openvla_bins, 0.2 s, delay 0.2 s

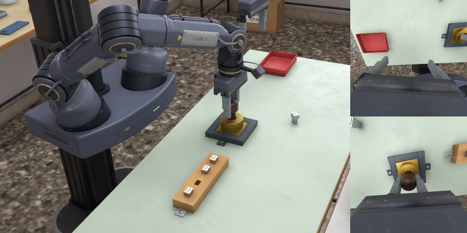R 160 -19 1328, 7 84 54, -56 48 -68, 35. L 244 -261 1462, 7 84 54, -61 46 -64, 110. Base. Camera 782, -7 -84 -54

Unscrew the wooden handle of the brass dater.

128 128 127 124 79 97 116 128 128 128 128 128 128 255 128 128 128
